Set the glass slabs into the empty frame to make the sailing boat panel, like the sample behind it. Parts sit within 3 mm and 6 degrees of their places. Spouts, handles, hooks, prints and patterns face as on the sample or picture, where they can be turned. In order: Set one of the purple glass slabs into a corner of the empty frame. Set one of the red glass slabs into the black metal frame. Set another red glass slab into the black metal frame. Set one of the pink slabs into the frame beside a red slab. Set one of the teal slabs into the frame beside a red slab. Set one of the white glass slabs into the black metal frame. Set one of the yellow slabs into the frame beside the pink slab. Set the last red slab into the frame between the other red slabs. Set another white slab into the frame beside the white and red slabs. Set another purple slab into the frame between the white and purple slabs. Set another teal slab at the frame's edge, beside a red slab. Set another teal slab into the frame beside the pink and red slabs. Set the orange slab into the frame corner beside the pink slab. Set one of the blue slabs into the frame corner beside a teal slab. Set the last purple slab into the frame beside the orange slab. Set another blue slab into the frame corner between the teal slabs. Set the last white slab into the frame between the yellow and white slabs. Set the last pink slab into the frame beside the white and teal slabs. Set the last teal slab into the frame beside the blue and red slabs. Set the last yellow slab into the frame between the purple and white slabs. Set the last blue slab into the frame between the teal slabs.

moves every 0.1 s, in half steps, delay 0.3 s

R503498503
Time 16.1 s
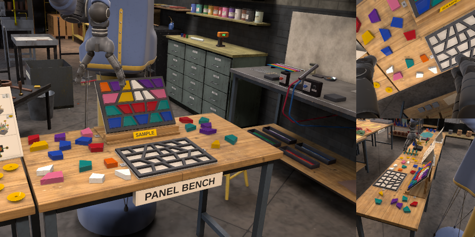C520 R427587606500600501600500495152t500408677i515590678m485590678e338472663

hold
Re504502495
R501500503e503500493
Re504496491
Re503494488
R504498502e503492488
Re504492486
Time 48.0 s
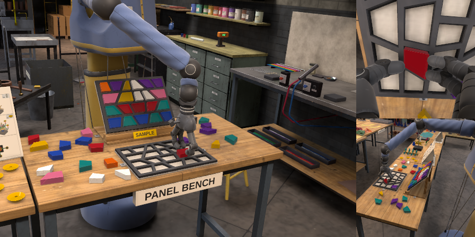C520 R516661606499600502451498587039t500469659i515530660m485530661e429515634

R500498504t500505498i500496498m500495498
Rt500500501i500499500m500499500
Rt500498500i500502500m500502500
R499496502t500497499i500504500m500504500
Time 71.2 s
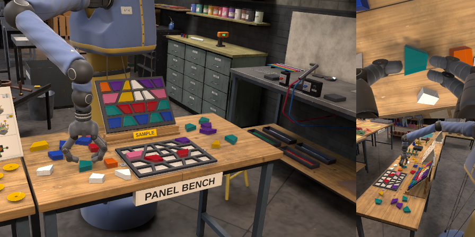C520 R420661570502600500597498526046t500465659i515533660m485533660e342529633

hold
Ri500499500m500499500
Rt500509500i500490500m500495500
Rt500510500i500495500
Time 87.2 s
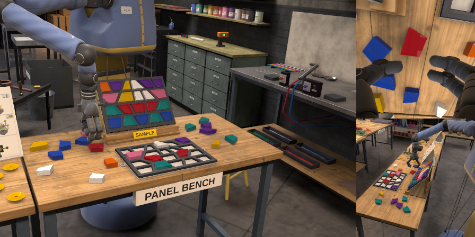C520 R405651608501600498556498417047t500465658i515534660m485534661e311522646

R376502503499496502500
R380508507
R395516508500498500500
R416518509500498500500
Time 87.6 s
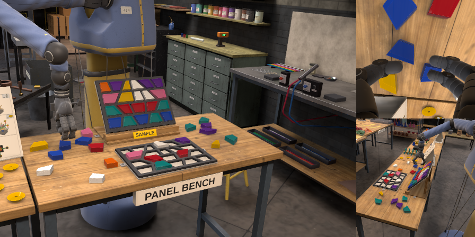C520 R378651608501600498558498419047t500465658i515534660m485534661e293517658

R446516506
R472512504
hold
hold
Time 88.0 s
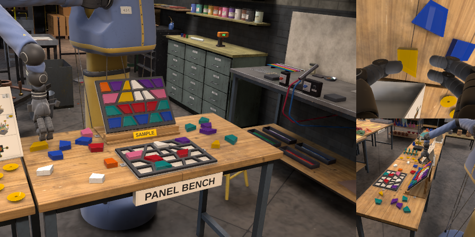C520 R361655609501600498560498420047t500465658i515534660m485534661e284513666

R499496502
hold
R500498504
R503504508
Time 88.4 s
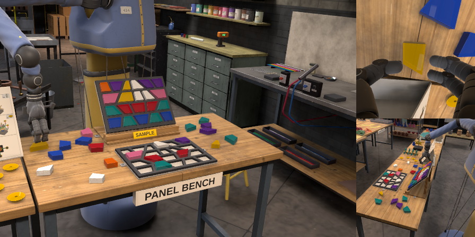C520 R358657609501600498560498420047t500465658i515534660m485534661e283513666

R504512510
R502518510
R501520509
R500518506
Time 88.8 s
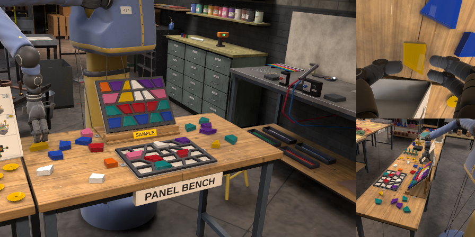C520 R359658610501600498559498420047t500465658i515534660m485534661e284513666

R500510504
R501502503
R501498503
hold
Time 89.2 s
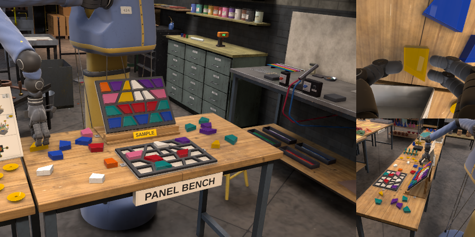C520 R359663611501600498560498420047t500465658i515534660m485534661e285514664

hold
Rt500507500i500493499m500493499
Rt500500501i500500499m500501500
Rt500505499i500495499m500496499
Rt500499500i500495500m500495500
